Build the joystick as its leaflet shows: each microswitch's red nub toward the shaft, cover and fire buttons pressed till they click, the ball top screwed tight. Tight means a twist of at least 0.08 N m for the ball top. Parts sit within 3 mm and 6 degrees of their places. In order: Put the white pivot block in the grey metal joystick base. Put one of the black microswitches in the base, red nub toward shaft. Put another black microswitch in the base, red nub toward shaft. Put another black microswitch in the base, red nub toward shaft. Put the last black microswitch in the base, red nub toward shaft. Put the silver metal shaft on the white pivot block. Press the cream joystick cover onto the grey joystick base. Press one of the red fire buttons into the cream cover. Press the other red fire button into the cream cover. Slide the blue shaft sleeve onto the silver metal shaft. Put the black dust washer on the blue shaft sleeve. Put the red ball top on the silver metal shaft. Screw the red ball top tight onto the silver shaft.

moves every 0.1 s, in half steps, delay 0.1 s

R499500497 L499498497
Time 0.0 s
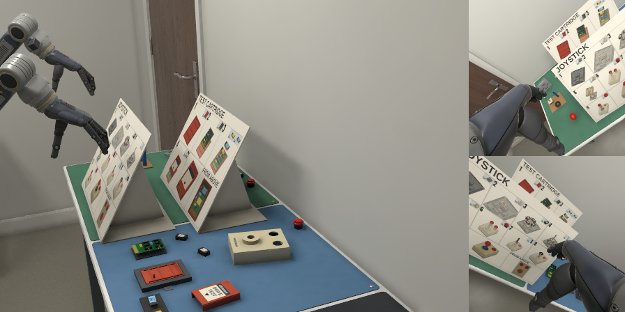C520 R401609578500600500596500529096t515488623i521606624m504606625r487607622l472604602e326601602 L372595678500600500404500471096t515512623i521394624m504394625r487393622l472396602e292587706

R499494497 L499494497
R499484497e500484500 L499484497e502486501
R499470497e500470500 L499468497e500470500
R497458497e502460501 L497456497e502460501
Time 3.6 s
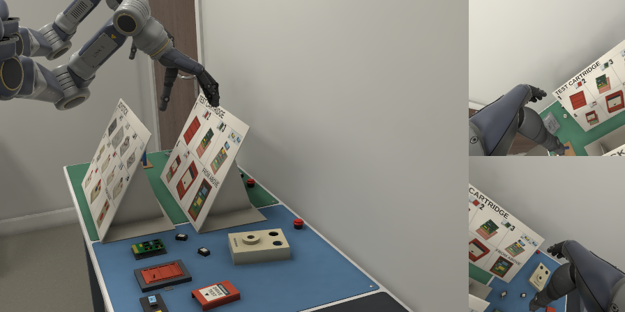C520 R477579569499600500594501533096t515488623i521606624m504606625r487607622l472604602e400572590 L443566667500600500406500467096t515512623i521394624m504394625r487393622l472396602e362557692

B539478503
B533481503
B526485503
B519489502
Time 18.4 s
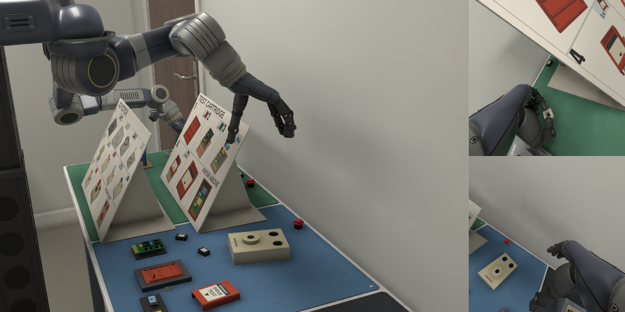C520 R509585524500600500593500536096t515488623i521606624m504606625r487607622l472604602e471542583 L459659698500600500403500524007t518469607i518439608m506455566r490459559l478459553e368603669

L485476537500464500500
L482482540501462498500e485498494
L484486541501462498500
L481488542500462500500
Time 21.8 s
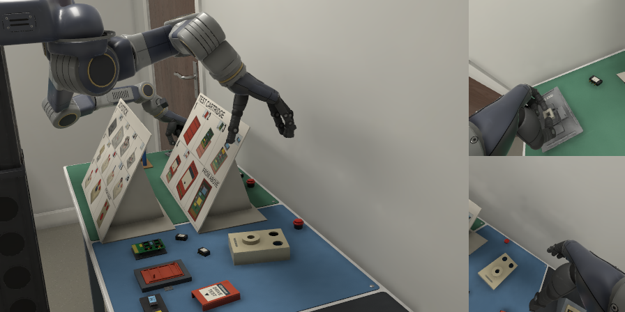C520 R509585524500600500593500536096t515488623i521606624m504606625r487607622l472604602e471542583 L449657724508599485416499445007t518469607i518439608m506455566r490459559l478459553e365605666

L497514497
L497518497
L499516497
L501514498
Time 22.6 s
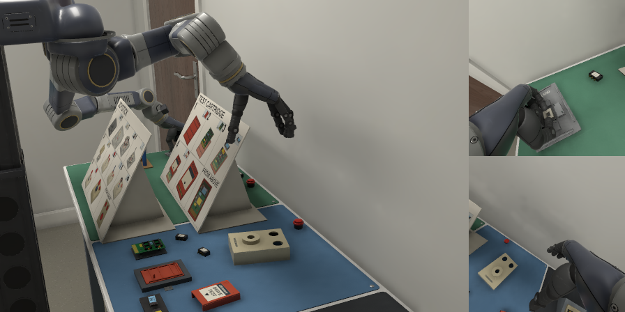C520 R509585524500600500593500536096t515488623i521606624m504606625r487607622l472604602e471542583 L449662724509598484417499445007t518469607i518439608m506455566r490459559l478459553e366606665

hold
hold
hold
hold
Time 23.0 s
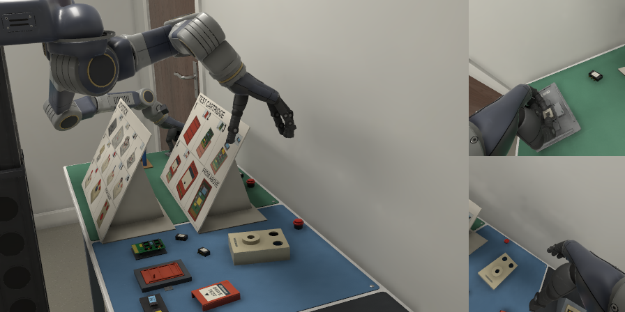C520 R509585524500600500593500536096t515488623i521606624m504606625r487607622l472604602e471542583 L449662724509598485417499445007t518469607i518438608m506455566r490458558l478459553e366606665

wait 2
Lt500499499i500502499
Lt500500501i500501500
Lt500502500i500498500
Lt500503501i500497500
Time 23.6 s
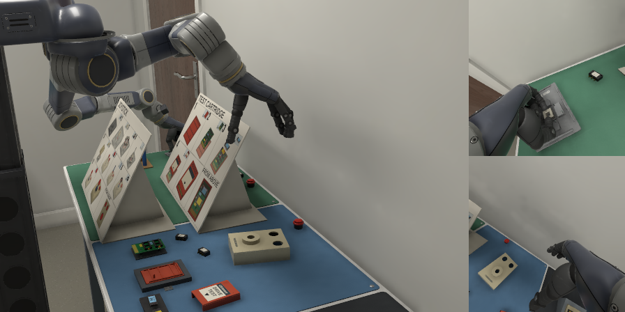C520 R509585524500600500593500536096t515488623i521606624m504606625r487607622l472604602e471542583 L449662724509598485417499445008t518469607i518438608m506455566r490458558l478459553e366606665

Lt500505500i500495500
Li499496500
Lt500504500i499496500
hold
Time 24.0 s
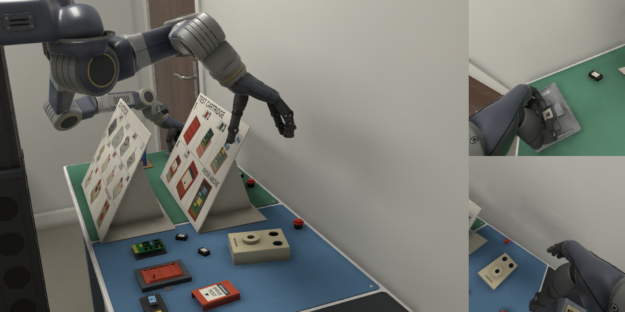C520 R509585524500600500593500536096t515488623i521606624m504606625r487607622l472604602e471542583 L449662724509598485417499445014t518474607i517434608m506455566r490458558l478459553e366606665

L499490497
L499476497t499501500
L498462499t499499499m500501503r500500502l500500502e490488513
L499454497t499498500m500501505r500502503
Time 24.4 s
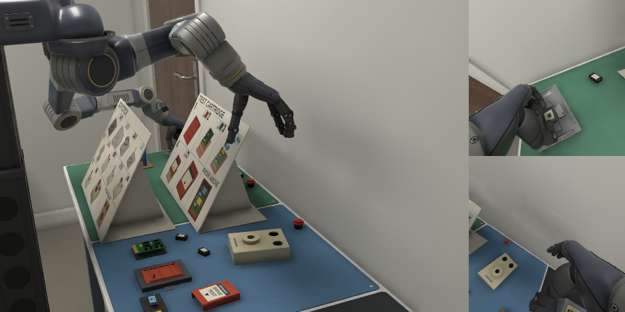C520 R509585524500600500593500536096t515488623i521606624m504606625r487607622l472604602e471542583 L449658724509598485417499445016t518475607i517432608m506456566r490458558l478459553e365605666

L500456496t500498500i500501500m500500506r500503504l501503503
L499464497m500500505r500502504l501502504
L499476497r500501503
L499488497m500500502r500500502l500500503
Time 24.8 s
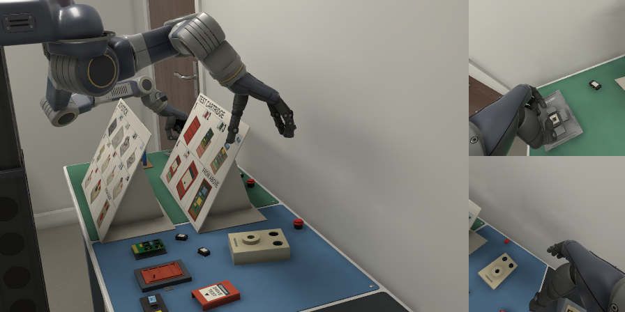C520 R509585524500600500593500536096t515488623i521606624m504606625r487607622l472604602e471542583 L449650724509598485417499445014t517473607i517433608m506456573r490461563l479461558e364603667

Lr500500502
Lm500500501
Lr500499501
Lt500501501i500499502
Lt500506509i498491511
Lt500520517i497477517
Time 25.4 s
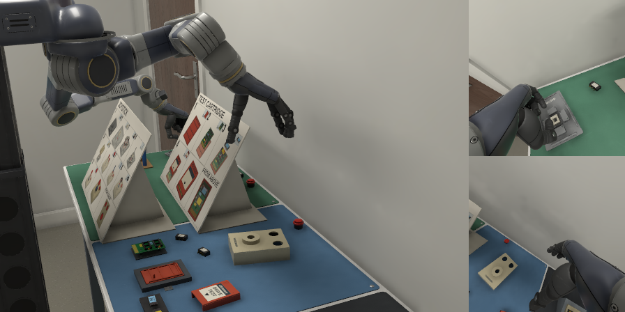C520 R509585524500600500593500536096t515488623i521606624m504606625r487607622l472604602e471542583 L449650724509598485417499445014t517474607i517432609m506456574r490460565l479461559e363603667

Lt499531516i498469513r500500501
Lt500531507i500475505
Lt498519500i501486499
Lt498510498i501493499
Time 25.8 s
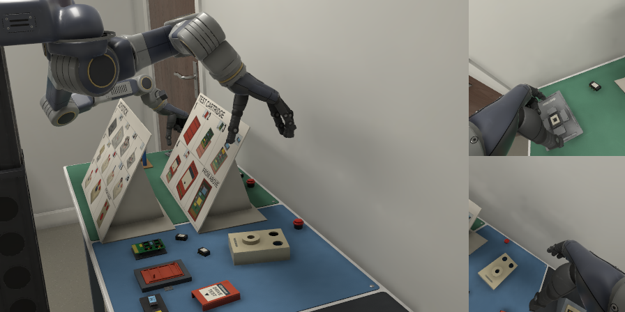C520 R509585524500600500593500536096t515488623i521606624m504606625r487607622l472604602e471542583 L449650724509598485417499445066t517508624i515398625m506456574r490460566l479461559e363603667

hold
hold
hold
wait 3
L499470497t500497501i500506502
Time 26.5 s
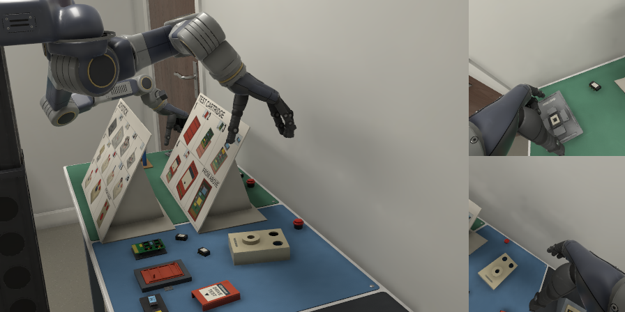C520 R509585524500600500593500536096t515488623i521606624m504606625r487607622l472604602e471542583 L449650724509598485417499445072t515513623i515394624m506456574r490460566l479461559e363603667

L500440494t500489502i500517502
L501416487t500489501i500517501e489474522
L503402477t500488501i500512500e485468526
L504396469t500490500i500510500
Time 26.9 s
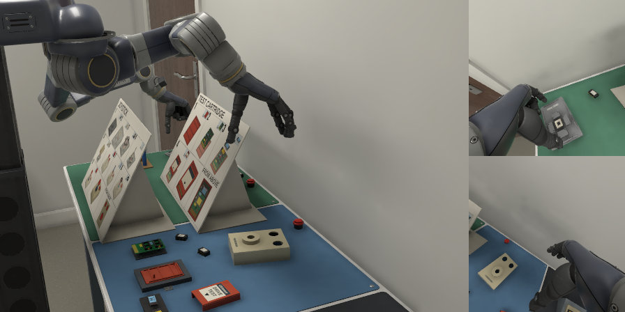C520 R509585524500600500593500536096t515488623i521606624m504606625r487607622l472604602e471542583 L449633722509598485417499444051t515501625i515412625m506456574r490460566l479461559e361599671

L502398462t500489500i500513500
L503400454t500490500
L504404446t500490500i500505500e496464526
L506408438t500490500i500503500
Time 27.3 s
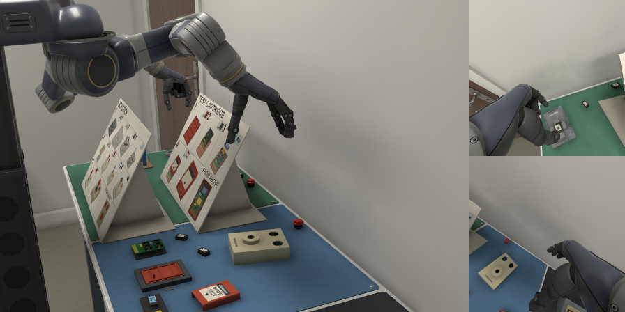C520 R509585524500600500593500536096t515488623i521606624m504606625r487607622l472604602e471542583 L450614714509598485417499444035t515490625i515424625m506456574r490460566l479461559e359594674

L506414431t500501500
L508422421t500498499i500508499m500500498r500500498l500500499
L508430415497502501500t500496500i500501500m500500501r499500500l501500500e512466529
L508438409t500495499i500503499m500500499r500500499e516464530
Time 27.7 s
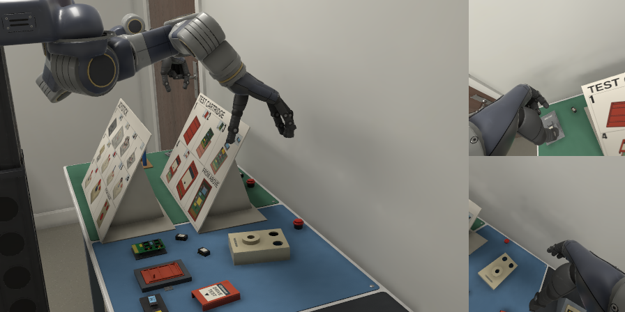C520 R509585524500600500593500536096t515488623i521606624m504606625r487607622l472604602e471542583 L452596698509598485417499444028t515485624i515429625m506456573r490460565l478461559e359588679

L509448402t500497500i500497500m500500501r500500501l500500501e523468529
L510458399t500498500e532470528
L512466395e542470530
L513476393500506500500t500499500e553472530
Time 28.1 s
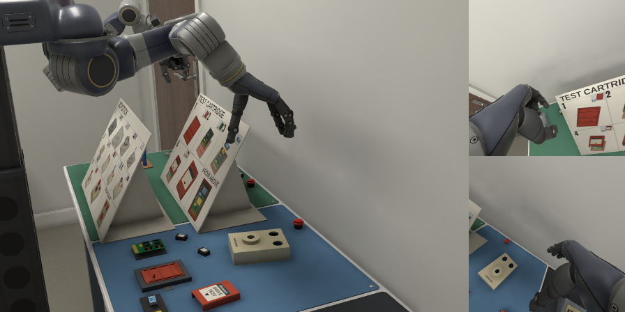C520 R509585524500600500593500536096t515488623i521606624m504606625r487607622l472604602e471542583 L454584674509598485417499445024t515480624i516427625m506456574r490460566l478461560e366579687

L511486390500514500500e558476527
L511494390498524499500e561482520
L513502391498530499500e568486514
L513510391498530499500e573490512
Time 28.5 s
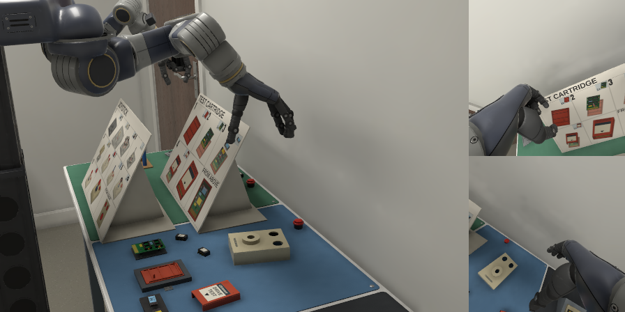C520 R509585524500600500593500536096t515488623i521606624m504606625r487607622l472604602e471542583 L457583650506598484409499459024t515480624i516426625m506456574r490460566l478461560e380574692

L513516391498530499500e579494506
L514524394498532499500e581500498
L516528396498532499500e581502491
L516532396498532499500
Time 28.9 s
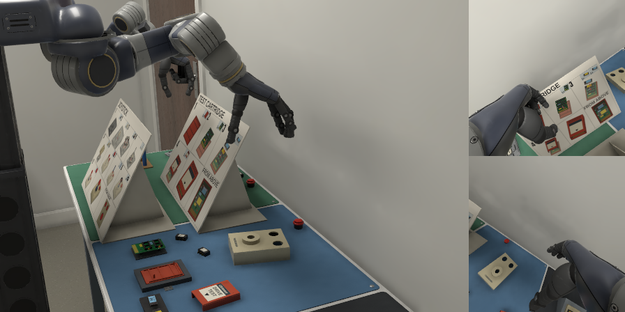C520 R509585524500600500593500536096t515488623i521606624m504606625r487607622l472604602e471542583 L460588626502598482402499482024t515480624i516426625m506456574r490460566l478461560e398573692

L515538398498532499500
L514542400500530500500
L516546401498530499500e574516465
L517550403498530499500e564518463
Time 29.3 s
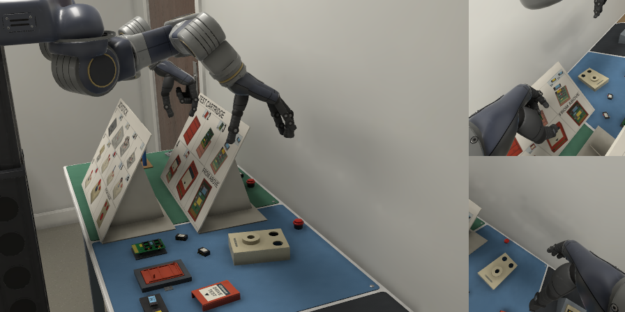C520 R509585524500600500593500536096t515488623i521606624m504606625r487607622l472604602e471542583 L463598604498598481400499506024t515480624i516426625m506456574r490460566l478461560e417576685

L516552407499532497500e555524459
L517556410499532497500e549524457
L518558412498530499500e546524456
L517562414498530499500e539524455
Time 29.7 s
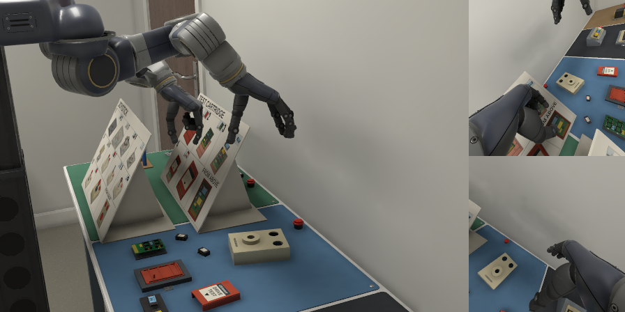C520 R509585524500600500593500536096t515488623i521606624m504606625r487607622l472604602e471542583 L466609586494598482404499527024t515480624i516426625m506456574r490460566l478461560e426580678

L519566415498530499500e536524454
L519568419498530499500e532522452
L520570422499530497500e529520454
L521574425497530497500e527518453
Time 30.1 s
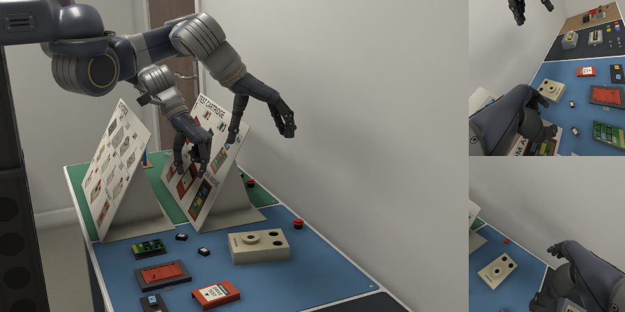C520 R509585524500600500593500536096t515488623i521606624m504606625r487607622l472604602e471542583 L471626565489598484414499551024t515480624i516426625m506456574r490460566l478461560e437586664

L522578429496530499500e527514453
L521580437498530499500
L520576445498526499500
L516560461498520499500
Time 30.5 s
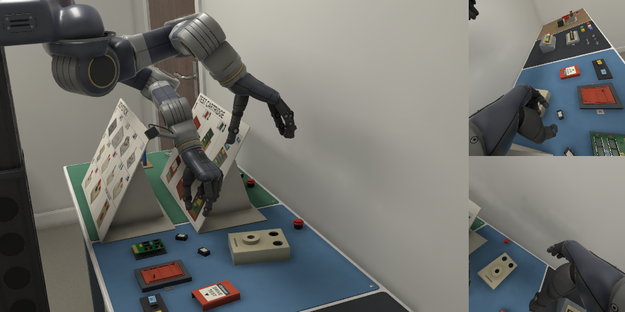C520 R509585524500600500593500536096t515488623i521606624m504606625r487607622l472604602e471542583 L475643551485598486428499570024t515480624i516426625m506456574r490460566l478461560e444588652

L511542477498514499500
L508530486496510499500
L504522491499506497500
L503510497
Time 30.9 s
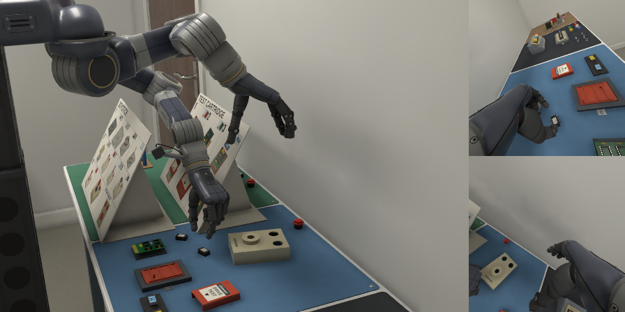C520 R509585524500600500593500536096t515488623i521606624m504606625r487607622l472604602e471542583 L476650546484598486434500575024t515480624i516426625m506456574r490460566l478461560e445589648

L500502500498500499500
hold
L497500501500500500500
hold
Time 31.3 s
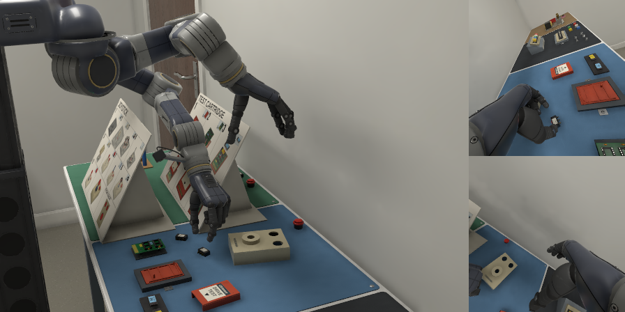C520 R509585524500600500593500536096t515488623i521606624m504606625r487607622l472604602e471542583 L476652546484598486435500576024t515480624i516426625m506456574r490460566l478461560e445590648

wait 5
L497500501
hold
hold
L497498501
hold
L497502501e504494500
L497514501
L497526501500498500500
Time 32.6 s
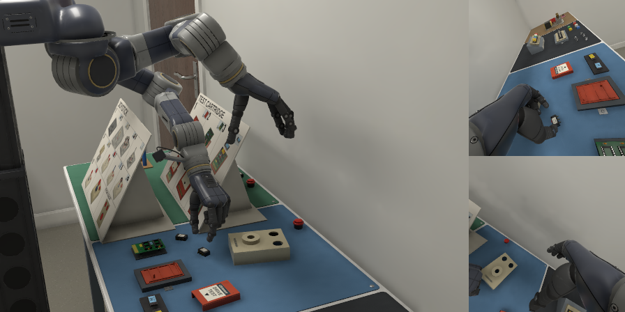C520 R509585524500600500593500536096t515488623i521606624m504606625r487607622l472604602e471542583 L476652547484598486435500576024t515480624i516426625m506456574r490460566l478461560e445590648

L497532501
L497532501500498500500
L497528501
L497524501
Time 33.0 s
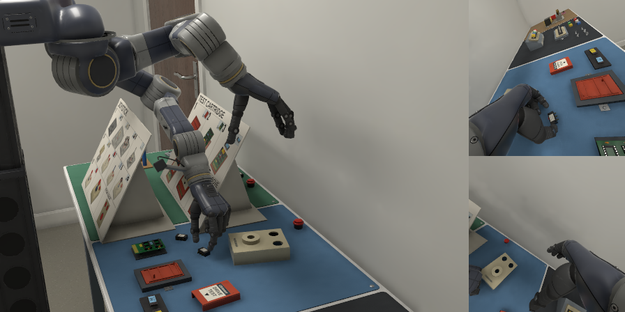C520 R509585524500600500593500536096t515488623i521606624m504606625r487607622l472604602e471542583 L476658547484598486434500575024t515480624i516426625m506456574r490460566l478461560e443592647

L499512502
L499504502
hold
Lt500496500i500503500
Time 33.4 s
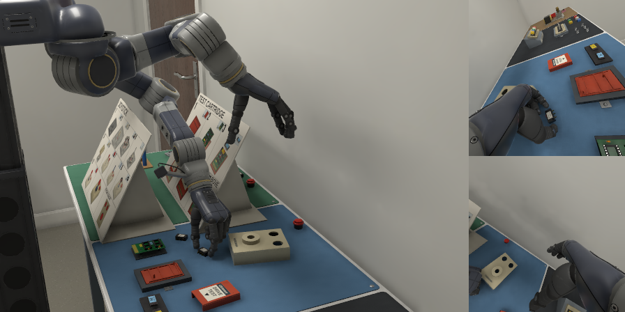C520 R509585524500600500593500536096t515488623i521606624m504606625r487607622l472604602e471542583 L477662547484598486434500575024t515480624i516426625m506456574r490460566l478461560e443594646

Lt500495500
Li500504500
Lt500496500i500503500
Lt499496500i499504500
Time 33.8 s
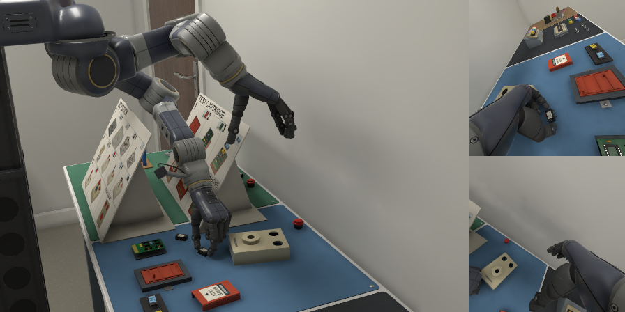C520 R509585524500600500593500536096t515488623i521606624m504606625r487607622l472604602e471542583 L477662547484598486434500575017t515475624i516430625m506456574r490460566l478461560e443594646

hold
Lt500496500i500504500
Lt501500500i500501500
Lt501496499i501504499m500500499r500500499l501500499
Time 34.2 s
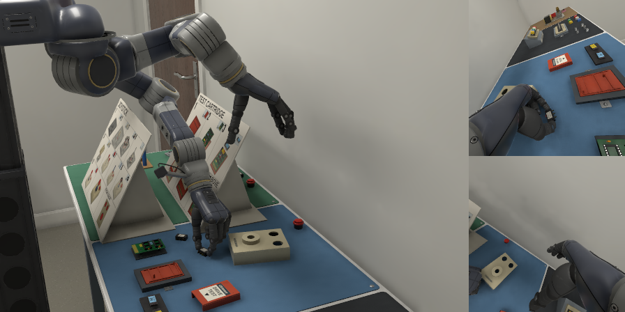C520 R509585524500600500593500536096t515488623i521606624m504606625r487607622l472604602e471542583 L476662547484598486434500575013t515473625i515432625m506457574r490460566l478461560e443594646

Lt501493498i501507498m500500497r500500497l501500497
hold
Lt500492498m500500497r500500497l501500497
Li501507499m500500497r500500497l501500497
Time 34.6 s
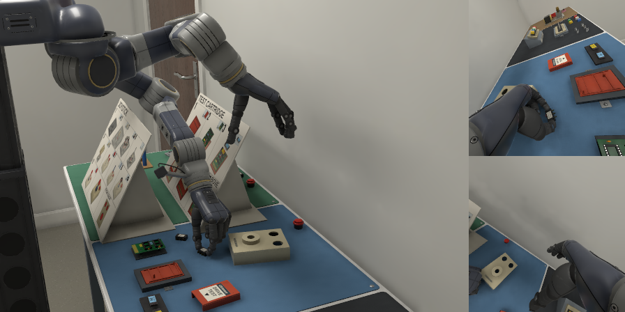C520 R509585524500600500593500536096t515488623i521606624m504606625r487607622l472604602e471542583 L477662547484598486434500575012t515472624i516433625m506456571r490460563l479461557e443594646

Lm500500497
Lt500493499m500500497r500500497l500500498
L498496499
L497478501m500500497r500499497l500499498
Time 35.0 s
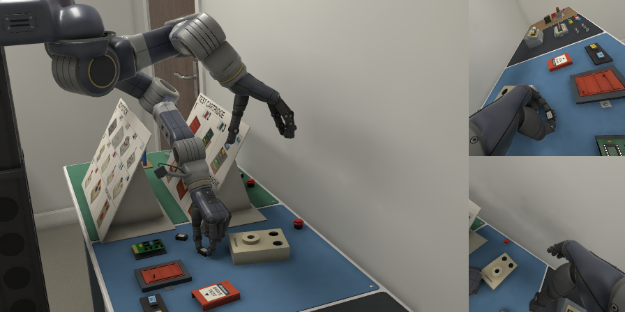C520 R509585524500600500593500536096t515488623i521606624m504606625r487607622l472604602e471542583 L477662547484598486434500575012t515471624i516433625m506456568r490460560l479461554e443594646

L500454504e510478513
L505432515e514466525
L507418526t501493498m500499498r499499499l500499499e512460535
L504412543e505456547
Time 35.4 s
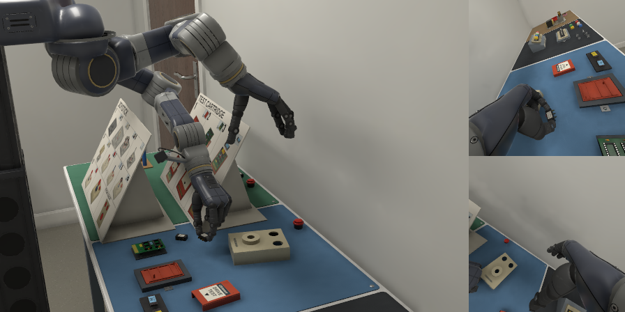C520 R509586524500600500593500536096t515488623i521606624m504606625r487607622l472604602e471542583 L478648550485598486433500575012t515471624i516433625m507456565r490459558l479460553e445587651

L499412556e495456556
L492416564r500499499l500499499e484458562
L487422570e476458566
L485428576e466460568
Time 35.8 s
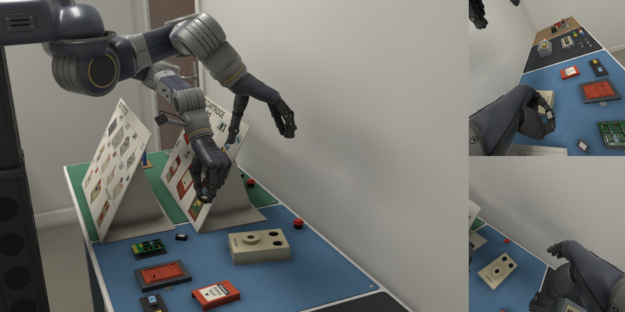C520 R509585524500600500593500536096t515488623i521606624m504606625r487607622l472604602e471542583 L477629564485598486433501575012t515471624i516433625m507455564r490458557l478458551e441578665

L483434581e455462568
L479440586e445466567
L476446587e435472567
L473450588e428472562
